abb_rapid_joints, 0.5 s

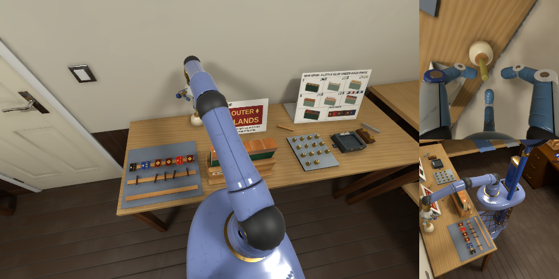R joints -14 64 -16 41 16 65 3, 738 99 966, 18 2 -98, 98 -1 18, 45, tips 0 -31 133, 27 15 133, -26 15 132. Torso joints 581. Base. Head -10 54. Camera 12 139 1596, 58 -10 -81, -18 -98 0
MoveAbsJ [-14.0,64.1,-16.3,41.3,15.9,65.4,3.2], vmax, fine, tool0;
g_MoveTo 45.3;
Set_thumb [0.0,-30.7,133.0];
Set_index [26.8,15.4,132.6];
Set_middle [-26.2,15.5,132.5];
Set_torso [581.4];
Set_base [0.0,0.0,0.0];
Set_head [-10.1,53.9];

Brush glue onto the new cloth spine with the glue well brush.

MoveAbsJ [-12.7,69.2,-15.1,43.6,16.3,58.0,1.6], vmax, fine, tool0;
g_MoveTo 24.7;
Set_thumb [0.0,-20.3,129.9];
Set_index [15.1,8.4,128.6];
Set_middle [-14.7,9.0,128.5];
Set_base [0.1,0.0,0.0];
